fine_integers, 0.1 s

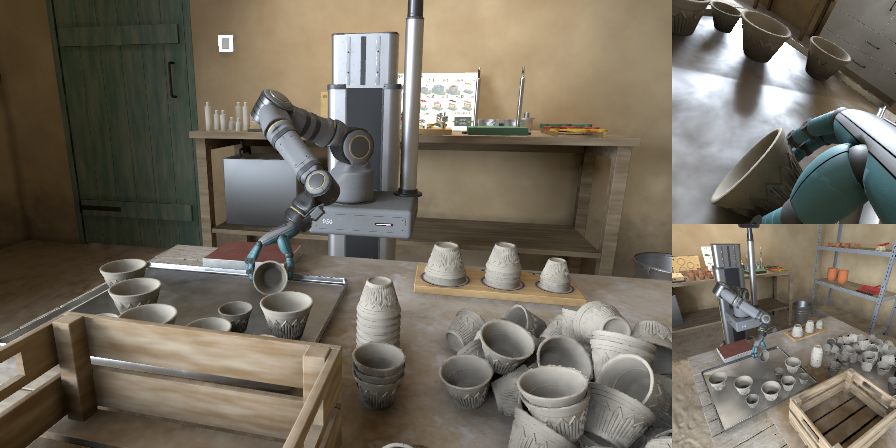R 526 -81 34, 34 7 -94, 25 -97 2, 65, tips 13 0 105, 18 78 105, 3 78 106. Base. Camera 1384 247 379, -95 -21 -25, -22 98 0
52560,-8105,3410,-30398,-3913,-5415,6541,1283,-2,10463,1804,7790,10527,320,7807,10554,0,0,0

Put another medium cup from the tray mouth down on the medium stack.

52387,-7863,3300,-28263,-3623,-10963,6570,1285,14,10464,1798,7741,10522,323,7848,10552,2,3,1
